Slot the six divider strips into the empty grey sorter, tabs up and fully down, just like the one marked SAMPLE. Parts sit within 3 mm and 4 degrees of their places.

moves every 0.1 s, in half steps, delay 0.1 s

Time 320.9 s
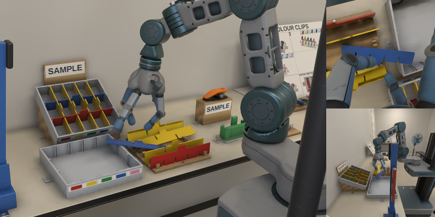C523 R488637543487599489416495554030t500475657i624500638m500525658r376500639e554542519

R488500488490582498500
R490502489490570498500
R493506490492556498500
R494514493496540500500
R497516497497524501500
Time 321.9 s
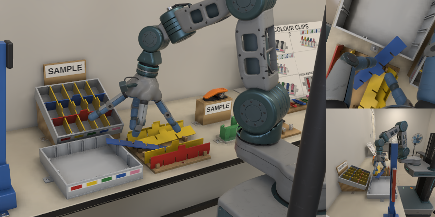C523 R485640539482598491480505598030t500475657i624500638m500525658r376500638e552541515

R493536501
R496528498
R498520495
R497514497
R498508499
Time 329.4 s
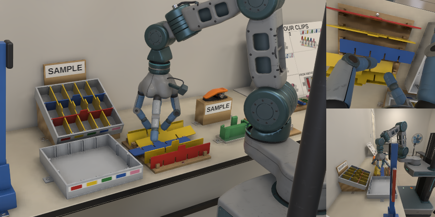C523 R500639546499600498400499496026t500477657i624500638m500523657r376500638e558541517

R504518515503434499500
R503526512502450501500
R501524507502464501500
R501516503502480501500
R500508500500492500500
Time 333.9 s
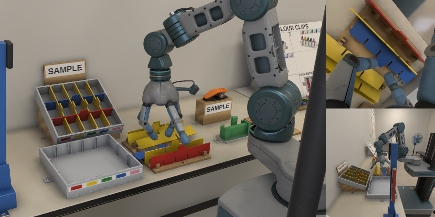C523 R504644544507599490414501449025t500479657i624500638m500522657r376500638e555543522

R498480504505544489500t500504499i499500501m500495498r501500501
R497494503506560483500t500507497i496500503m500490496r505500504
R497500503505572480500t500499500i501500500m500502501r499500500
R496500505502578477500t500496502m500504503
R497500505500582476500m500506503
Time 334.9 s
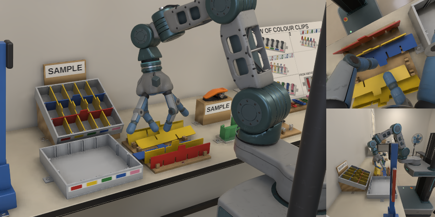C523 R503640545519593469430535562022t500479657i624500638m500521657r376500638e542546526

R501518503491544491500
R501518503494528495500
R502512501496514498500
hold
R500500500
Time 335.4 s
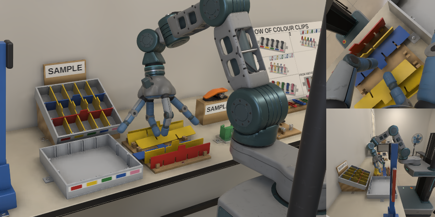C523 R503644545514590459453543577023t500479657i624500638m500521657r376500638e539550532

hold
R500502500
R502516496
R503530495
R505532494
R505528494
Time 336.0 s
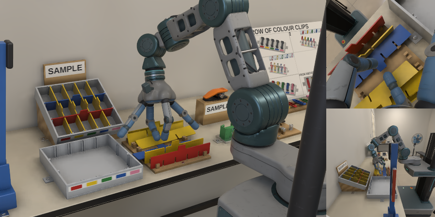C523 R503648545514590458453543577023t500479657i624500638m500521657r376500638e538550532

R503520495
R502514496
R502508496
R503504497
R504502495
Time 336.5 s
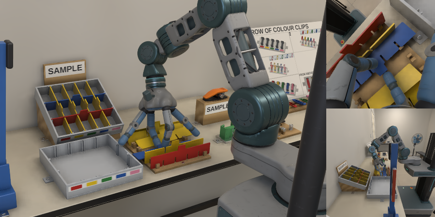C523 R504652543514590459453543577023t500479657i624500638m500521657r376500638e537551533

R503502495
hold
R501500498
hold
hold
R501500498
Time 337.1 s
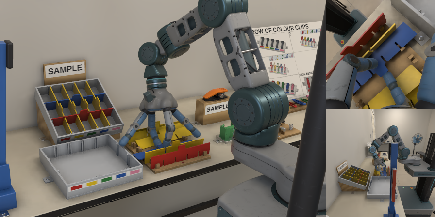C523 R505653543514590459453543577023t500479657i624500638m500521657r376500638e538551532

R502498496
R502496496m500500501
R501492498
R501488498m500498500
R501484498503500499500
R502482496505498498500m500497499
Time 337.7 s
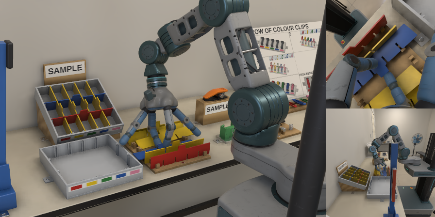C523 R505651542514590459452543577025t500479657i624500638m500523659r376500638e539550532

R503480493506498496500m500497499
R504480491508498497500
R507482490509498500500m500499499e519486478
R508484488507496499500
R508486488507498499500m500501500
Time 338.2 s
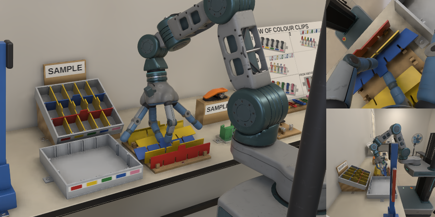C523 R506646540516592465452538579022t500479657i624500638m500520658r376500638e541546526

R507488485508498497500m500501500
R506490487508498497500
R503494493
hold
hold
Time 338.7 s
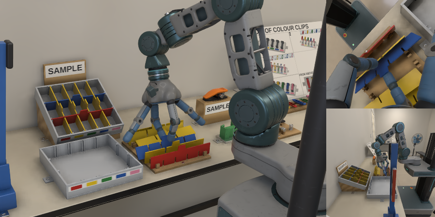C523 R508643538518594471451534580023t500479657i624500638m500521657r376500638e544544520

Rt500505500m500495500
hold
Rt500505500
Rt500505500m500495500
Rt500505500m500495500
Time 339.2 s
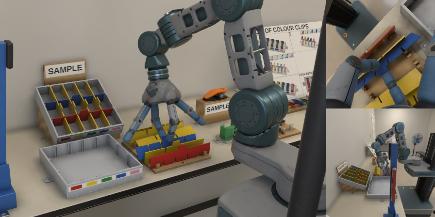C523 R508643538518594471451534580014t500484657i624500638m500517657r376500638e544544520

Rt500505500m500495500
Rt500505500m500495500
Rt500505500m500495500
R500498500t500505500m500495500
R500484500t500502499m500496498r501500501
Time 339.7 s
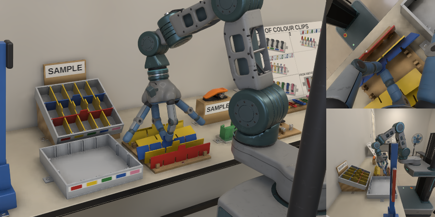C523 R508643538518594471451534580001t500491658i624500638m500511658r376500638e544544520

R500464500t500506495i497500502m500489493r505500504
R500438500t500510492i494500506m500482488r507500506
R499424497t500512493i493500506r507500506
R486436496502500501500i493500505r507500505
R469460490503500503500i493500505r507500505
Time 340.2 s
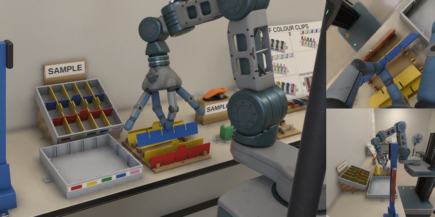C523 R507632538518594471451534580000t500492656i619500642m500509657r382500643e548542517

R446484484506500505500i493500505m500483490r507500505
R427496477510500507500i493500505r507500505
R411500473513500510500i493500505r507500505
R403500471514500513500i493500505r507500504
R401500470514500513500i493500504r507500504
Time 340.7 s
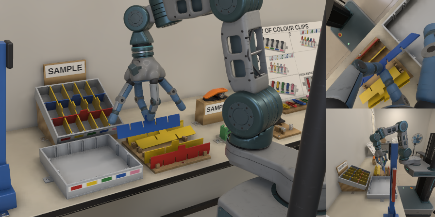C523 R492627533512597478449525583000t500493657i609500650m500509657r392500650e542543512

R400500469514500513500
R400504469514500513500i498500501r506500503
R401510470516500514500i497500501
R413520473514500513500i496500502r504500502
R429526478511500509500
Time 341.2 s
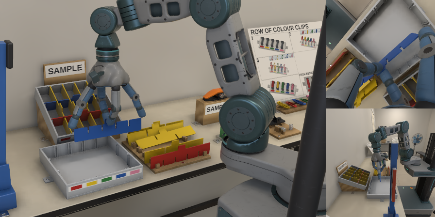C523 R465628526502600490448509585000t500493657i602500654m500509657r400500655e529545507

R449526486507500508500i496500502
R467522491506500507500
R485512495505500504500
hold
hold
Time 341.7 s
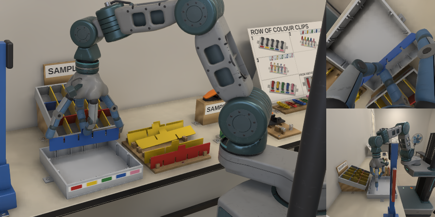C523 R453634522496600497447501585000t500493657i598500656m500509657r402500656e521548503

hold
hold
R500510500
R498518499
R500522500
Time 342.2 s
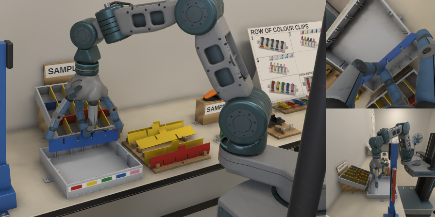C523 R453635522496600497447500585000t500493657i598500656m500509657r402500656e521548503

R500520500
R502512501
R504506502
R504506502
R500508500501502498500
